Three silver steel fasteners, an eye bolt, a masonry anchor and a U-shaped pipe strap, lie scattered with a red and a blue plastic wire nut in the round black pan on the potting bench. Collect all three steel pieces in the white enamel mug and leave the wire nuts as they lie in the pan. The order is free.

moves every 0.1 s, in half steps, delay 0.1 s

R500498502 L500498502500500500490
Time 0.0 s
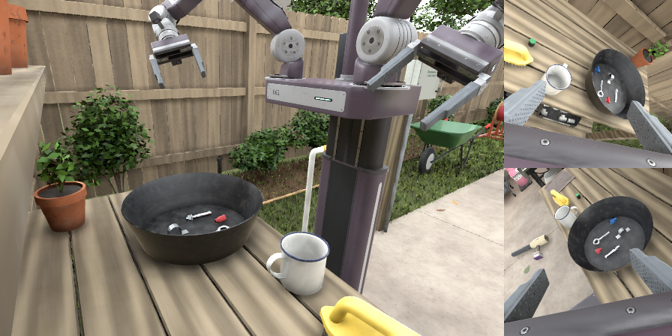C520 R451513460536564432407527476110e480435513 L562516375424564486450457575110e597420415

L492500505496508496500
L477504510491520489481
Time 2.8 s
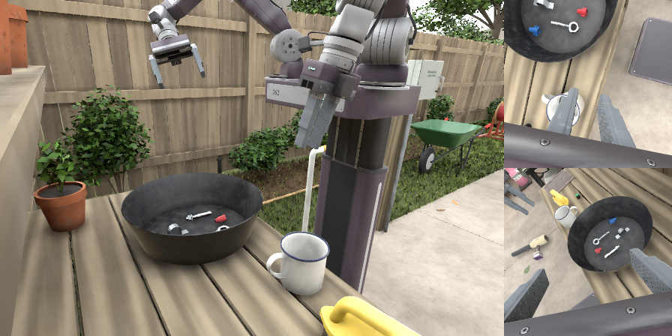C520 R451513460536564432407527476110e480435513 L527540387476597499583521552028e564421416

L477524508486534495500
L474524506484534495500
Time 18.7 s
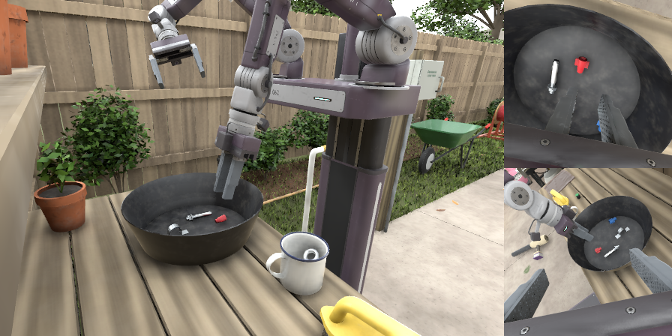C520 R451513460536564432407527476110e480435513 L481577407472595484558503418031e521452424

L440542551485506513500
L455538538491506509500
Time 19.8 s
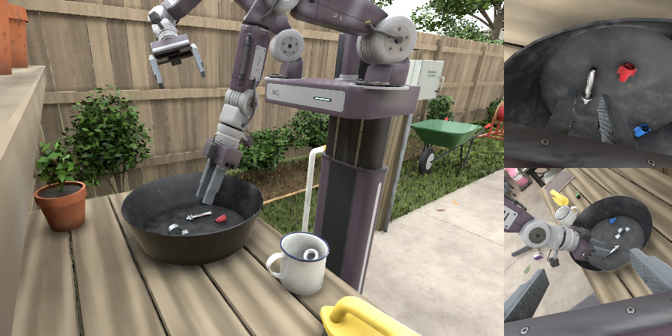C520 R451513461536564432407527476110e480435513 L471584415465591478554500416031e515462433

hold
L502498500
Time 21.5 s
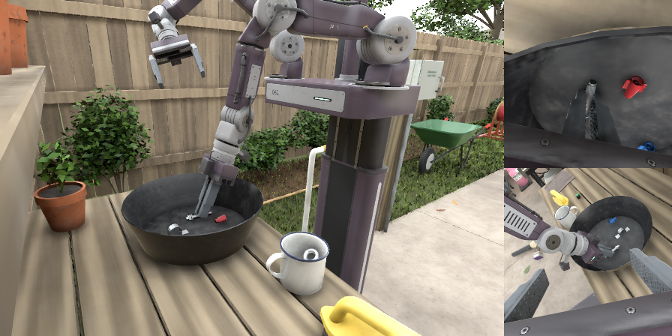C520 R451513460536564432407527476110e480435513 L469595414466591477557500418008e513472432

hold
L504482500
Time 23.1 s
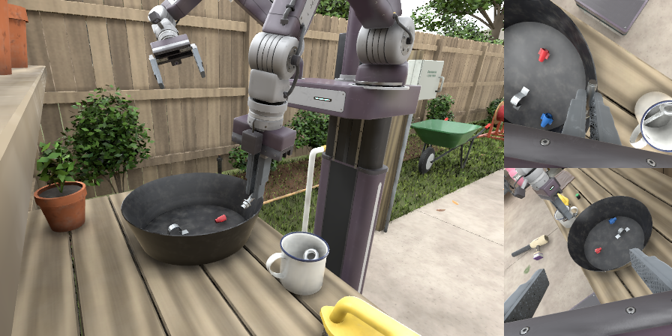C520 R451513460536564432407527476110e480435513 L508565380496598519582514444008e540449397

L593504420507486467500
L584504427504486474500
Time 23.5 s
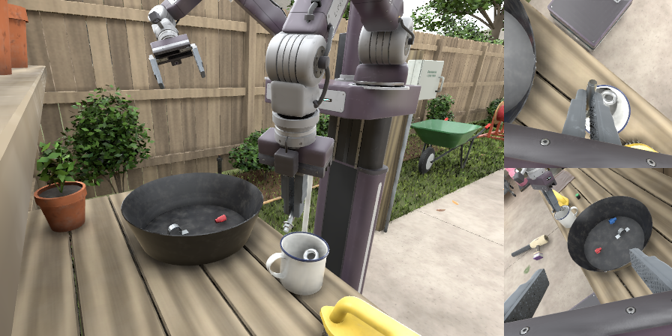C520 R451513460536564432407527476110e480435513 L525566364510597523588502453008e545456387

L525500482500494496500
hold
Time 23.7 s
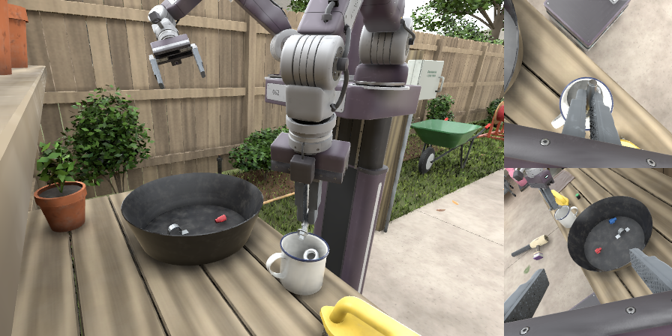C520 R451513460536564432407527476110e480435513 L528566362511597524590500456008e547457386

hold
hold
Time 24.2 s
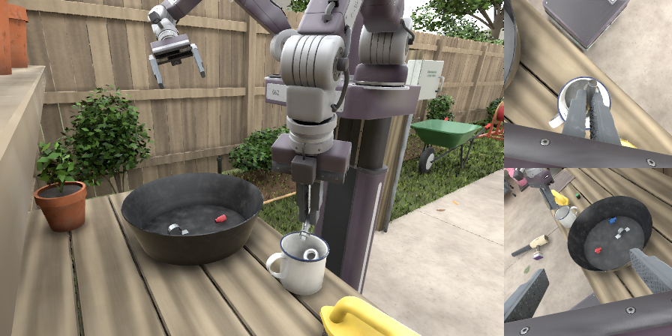C520 R451513460536564432407527476110e480435513 L528566362512597523590500456008e546457386

L500498502
hold
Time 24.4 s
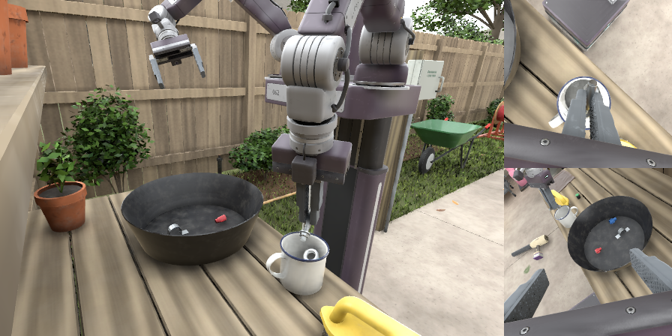C520 R451513460536564432407527476110e480435513 L528566362512597523590500456008e546457386

hold
hold
L500530498
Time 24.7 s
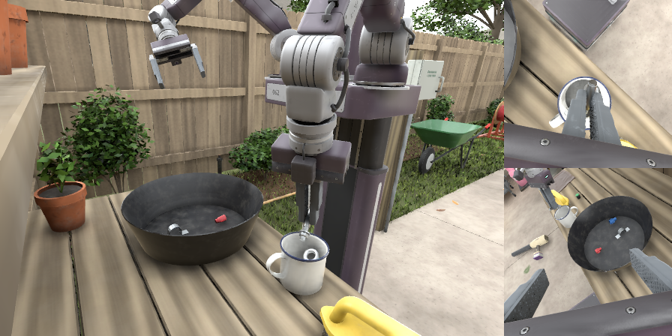C520 R451513460536564432407527476110e480435513 L528566362512597523590500456008e546457386

L497560494
L497572492
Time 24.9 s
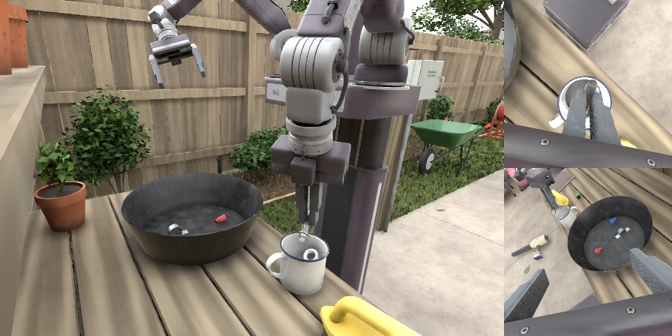C520 R451513460536564432407527476110e480435513 L527570362512596524590500456008e545463384

L495568490
L497554494
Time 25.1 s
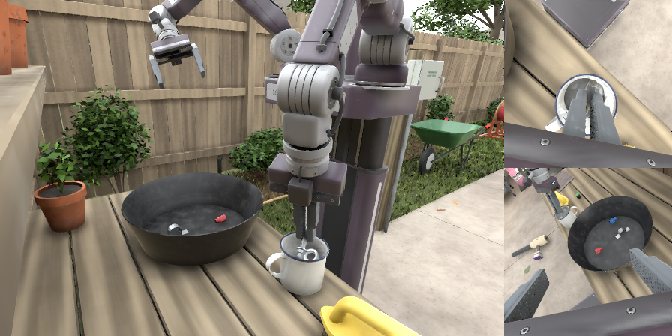C520 R451513460536564432407527476110e480435513 L527578361512596524590500456008e544470383

L500536498498500502510
L502518502498500502508
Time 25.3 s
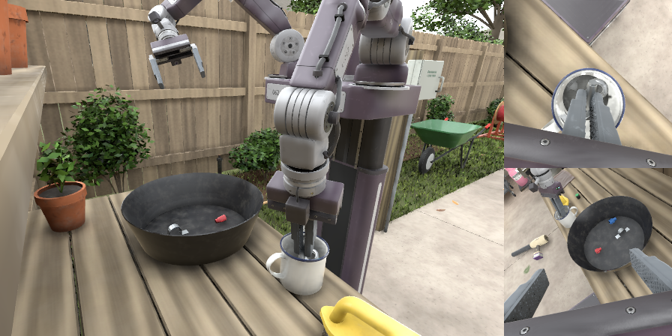C520 R451513460536564432407527476110e480434513 L526583360512596524590500456008e544473382

hold
hold
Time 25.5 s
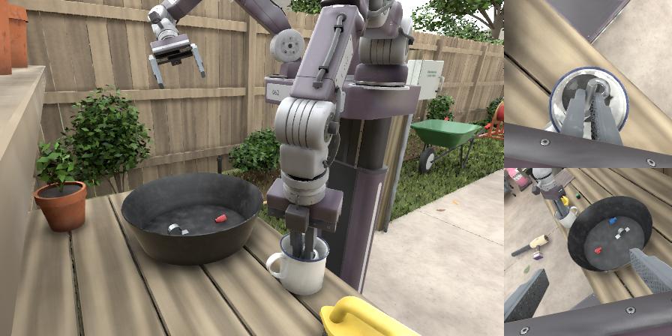C520 R451513460536564432407527476110e480434513 L527585360511597523590500456016e544474382

hold
hold
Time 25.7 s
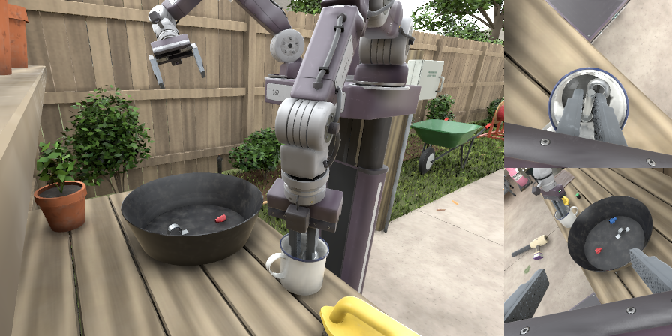C520 R451513460536564432407527476110e480435513 L527585360511597523590500456016e544474382

L498468502498500500500
L492438505496502502505
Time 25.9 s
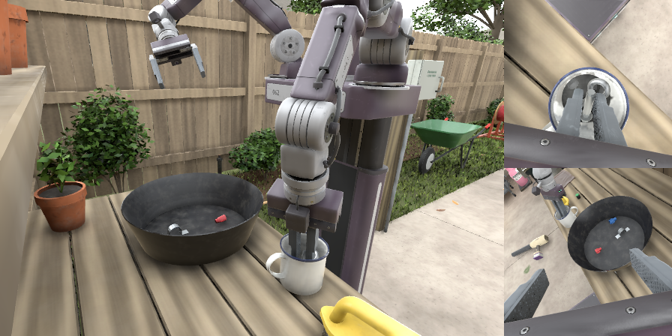C520 R451513460536564432407527476110e480435513 L526585360511597523590500456016e544472382

L479420512488510501500
L464418521480516500513
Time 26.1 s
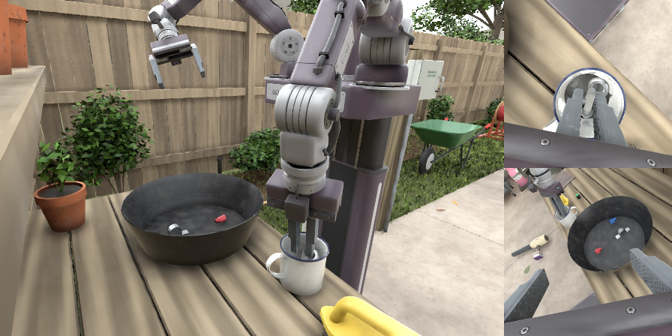C520 R451513460536564432407527476110e480435513 L525577360510597521589500455016e543463385

L448436529476520498500
L438462531474524498507
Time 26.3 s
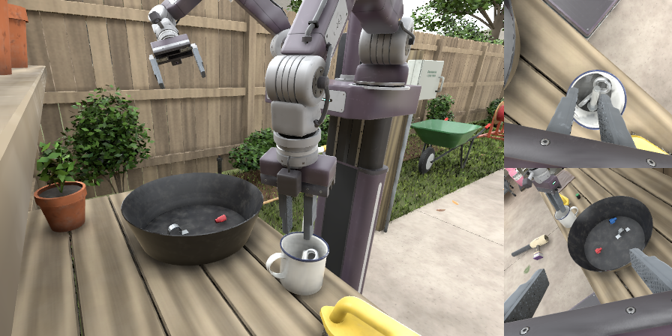C520 R451513460536564432407527476110e480435513 L521568363512599511586496449029e540455392

L430484532474526500500
L425498535474526504500
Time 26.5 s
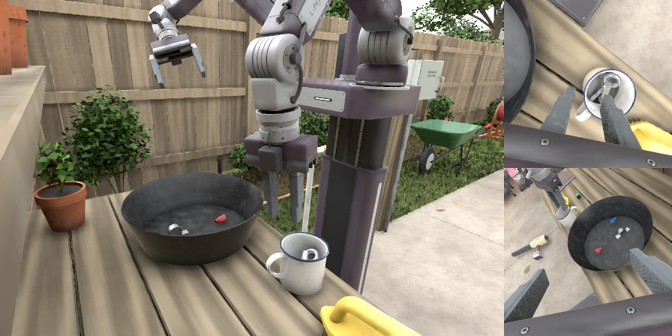C520 R451513460536564432407527476110e480435513 L513566366513599500581490442036e536452398

L417510539475526510500
L414520546477526514500
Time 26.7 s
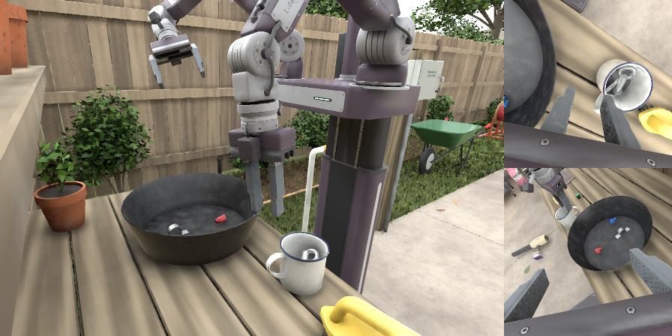C520 R451513460536564432407527476110e480435513 L505566370511599490575485436036e531451404

L410528548481524518500
L406534548484524521500
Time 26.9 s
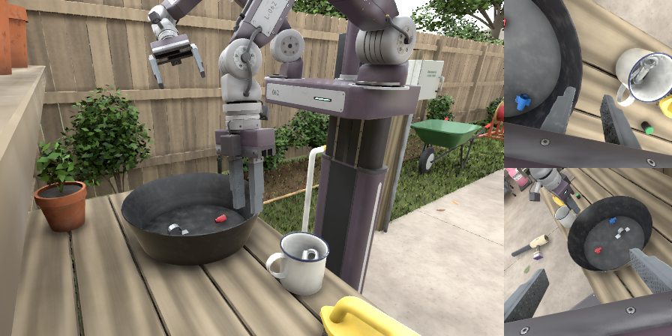C520 R451513460536564432407527476110e480434513 L495569375504598481569483430036e527453410

L406538548490522527500
L406540548494520529500
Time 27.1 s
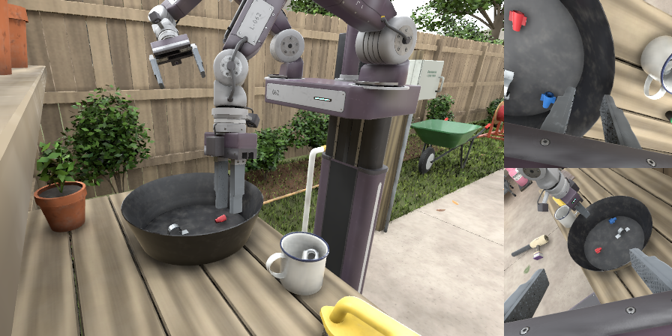C520 R451513460536564432407527476110e480434513 L485572380495597475564484425036e523456414

L406542548501516530500
L410540548505514530500
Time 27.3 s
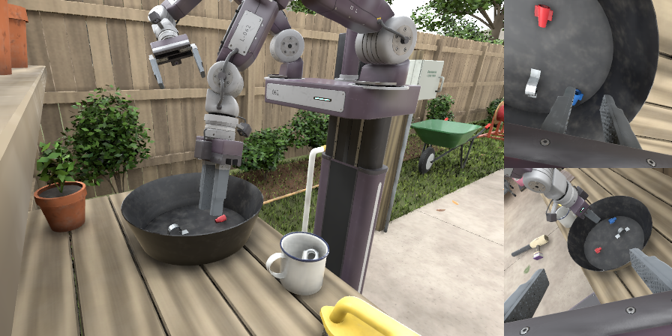C520 R451513460536564432407527476110e480434513 L475577385484595475560489421036e520461416

L423532541504512524500
L440522531501510516500
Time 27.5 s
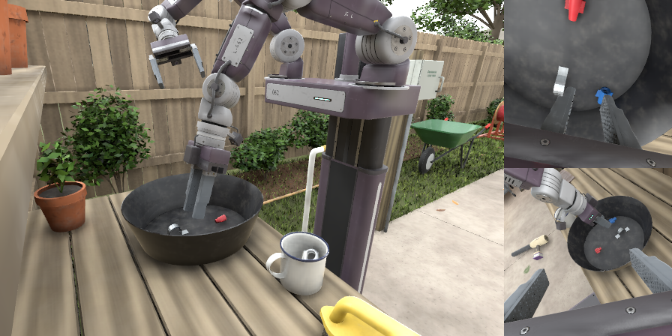C520 R451513460536564432407527476110e480434513 L465581390473594477557497418036e517466418

L465512515501506510500
L488502503
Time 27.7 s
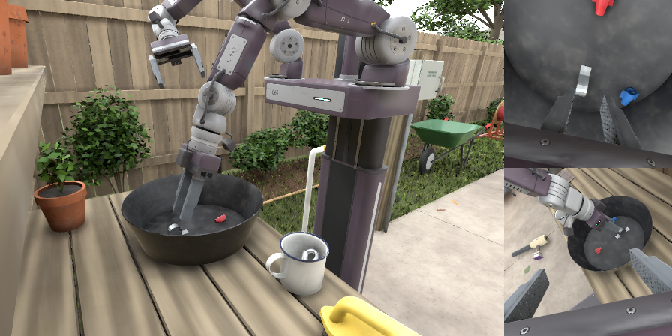C520 R451513460536564432407527476110e480434513 L460583393469593479555499416036e516469419

hold
L504498498
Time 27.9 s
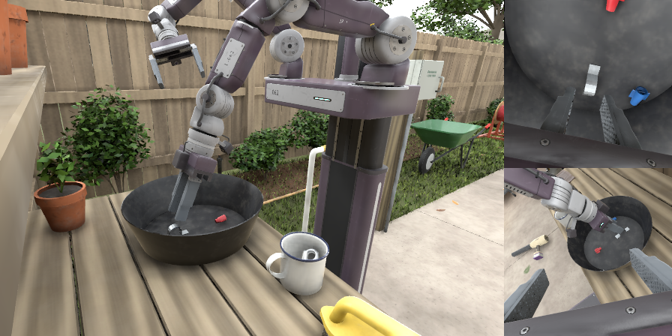C520 R451513461536564432407527476110e480434513 L459584394468592479554500416036e516469419

L504504498
L499526494500498500500
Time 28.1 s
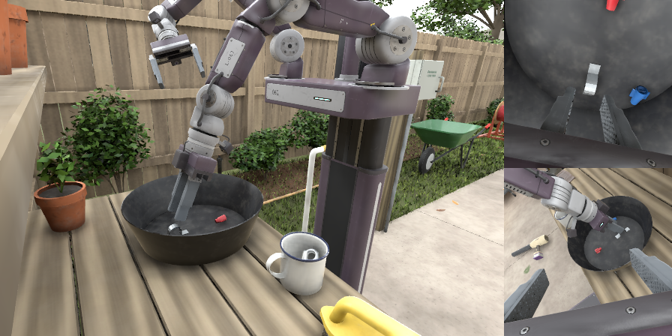C520 R451513460536564432407527476110e480434513 L459584393468592479554500416036e516469419

L493546491498496500500
L493548493
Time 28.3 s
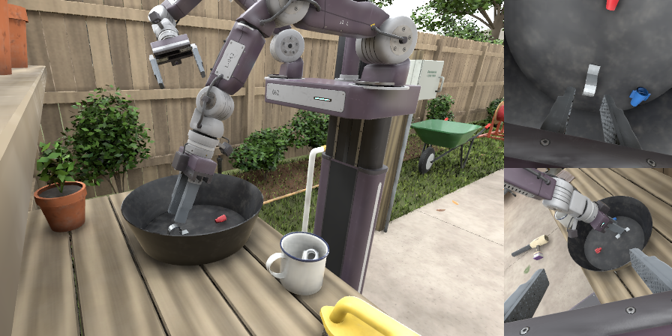C520 R451513461536564432407527476110e480435513 L458587393468592479555500417036e515474419

L494536495500498502500
L498518496
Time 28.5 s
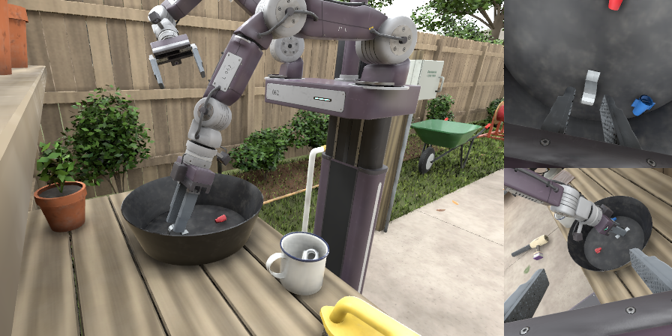C520 R451513460536564432407527476110e480435513 L457592392468592478556499417036e515479419

hold
hold
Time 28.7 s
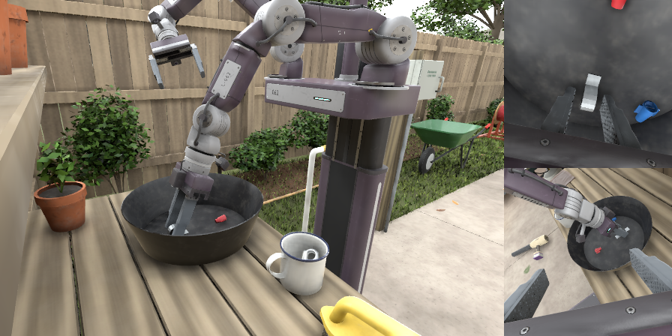C520 R451513460536564432407527476110e480434513 L457594392468592478556500417036e515480418

hold
hold
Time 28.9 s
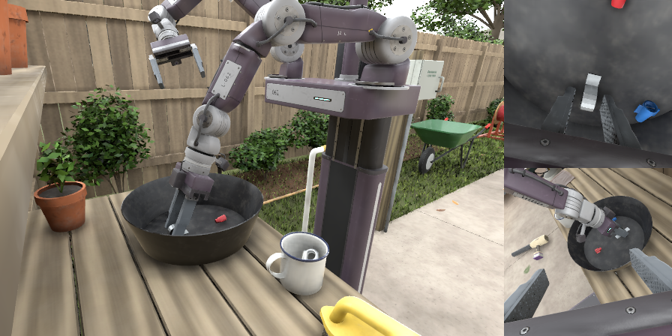C520 R451513460536564432407527476110e480434513 L457594392468592478556500417036e515480418

hold
L504498500
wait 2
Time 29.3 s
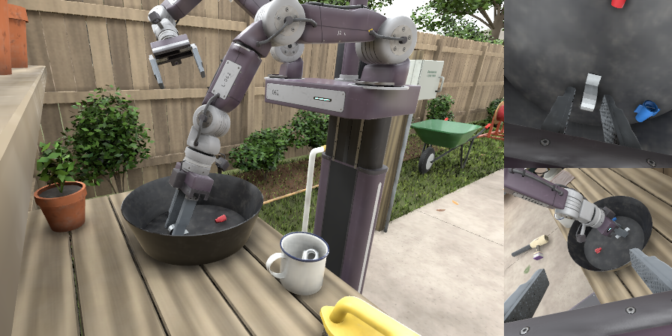C520 R451513460536564432407527476110e480435513 L457594391468592478556500417036e515479418

hold
L504498502500500500464
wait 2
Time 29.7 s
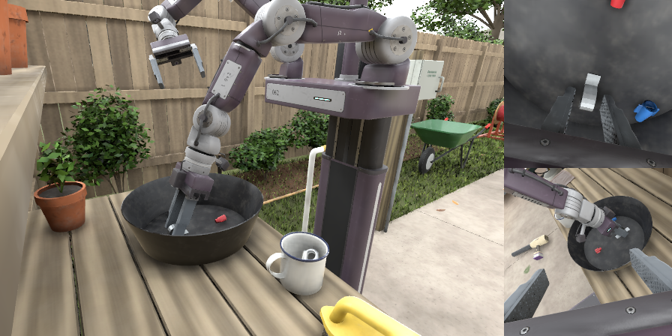C520 R451513460536564432407527476110e480434513 L457594392468592478556500417028e515479418

hold
hold
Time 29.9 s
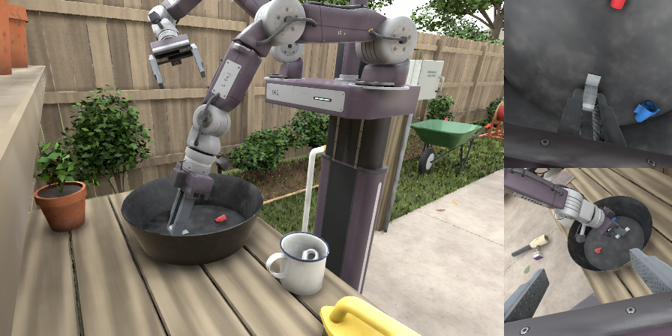C520 R451513460536564432407527476110e480435513 L457594392468592478556500417015e515479418

hold
L504484500
L504456500
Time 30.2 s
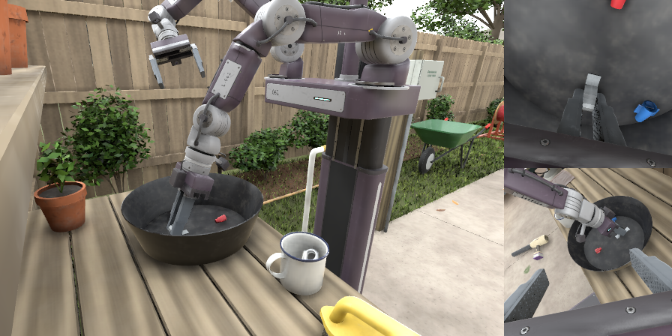C520 R451513460536564432407527476110e480435513 L457593392468592478556500417015e515478418

L504426500498504500500
L508404499494508501500
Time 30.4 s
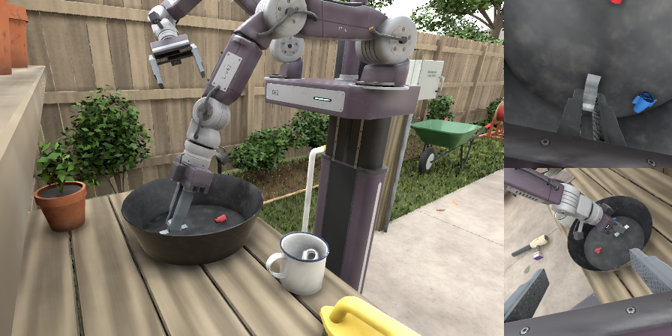C520 R451513460536564432407527476110e480435513 L457586391467592478555500417015e516472419

L527402492492510495500
L556414477493512487500
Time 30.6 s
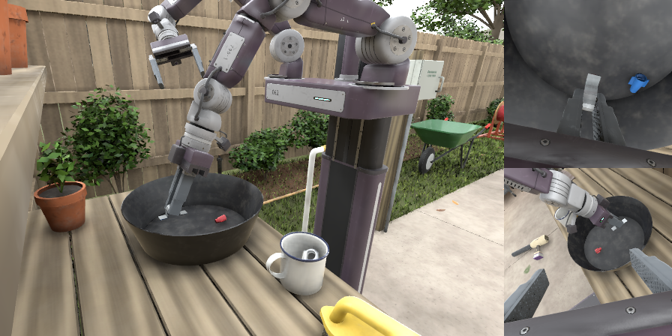C520 R451513460536564432407527476110e480435513 L458575391467591476552497415015e518462419

L581438465496510480500
L601462455500506476500
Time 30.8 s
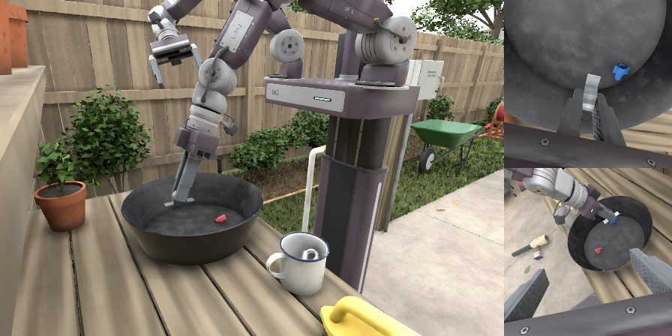C520 R451513461536564432407527475110e480435513 L466568387472593476548492413015e522454418

L608480451504502474500
L610492450506502475500
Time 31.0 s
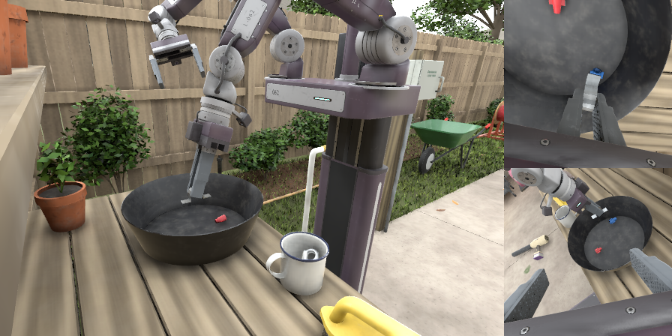C520 R451513460536564432407527476110e480435513 L477565382480595477546489412015e526450414

L610498452508500477500
L610502452512498479500
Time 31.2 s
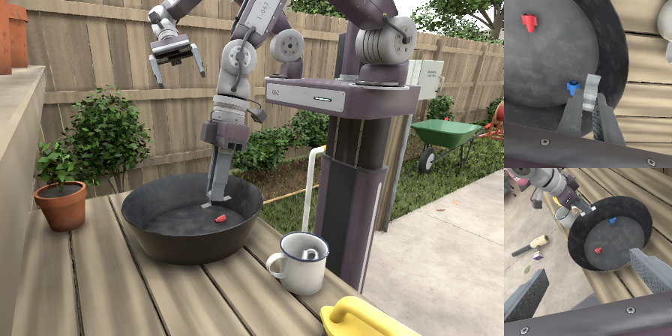C520 R451513460536564432407527476110e480435513 L488565377487597480545488412015e530448410

L609502455514496481500
L609504455517496485500
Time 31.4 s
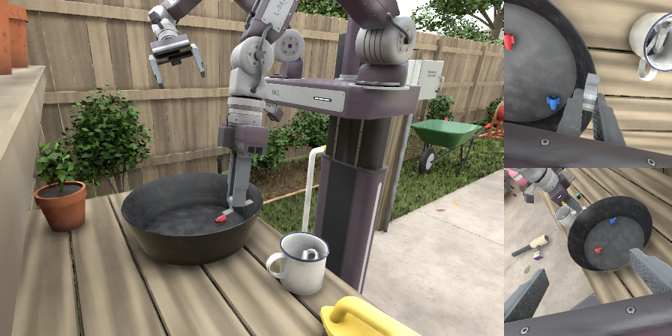C520 R451513460536564432407527476110e480435513 L499566372494599485545490412015e534447405

L607506455517494490500
L605506455518490494500
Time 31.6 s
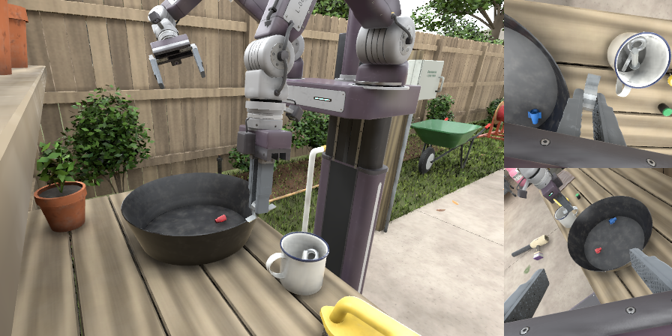C520 R451513460536564432407527476110e480435513 L511566367498600492547494412015e539447399

L595504460516486497500
L579504465510484497500
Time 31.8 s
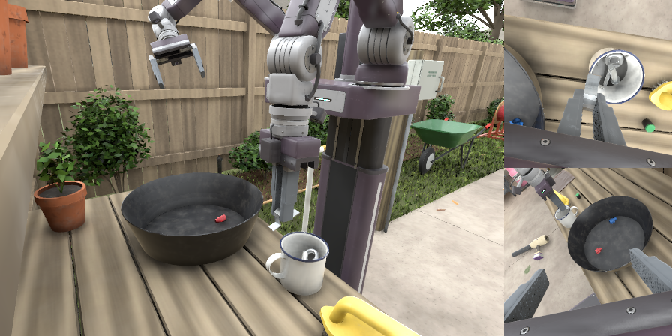C520 R451513460536564432407527476110e480435513 L521567363499600498551499414015e545447393

L554502475504488498500
L525500490
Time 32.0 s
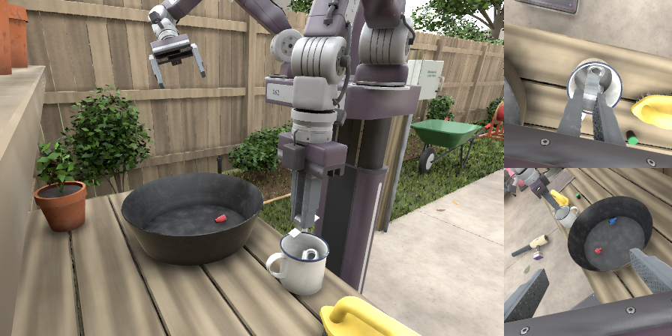C520 R451513460536564432407527476110e480435513 L527567360499600500555501417015e548447391

hold
hold
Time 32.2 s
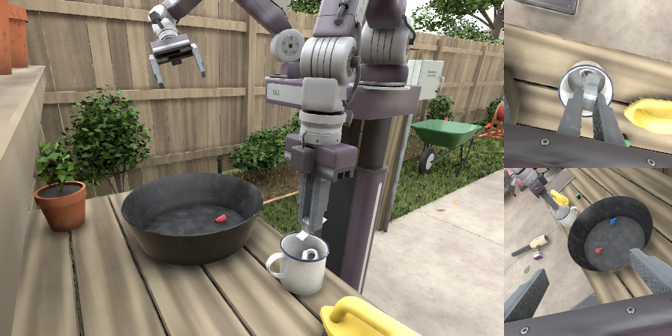C520 R451513460536564432407527476110e480435513 L528567359500600500556500417015e549447390

hold
hold
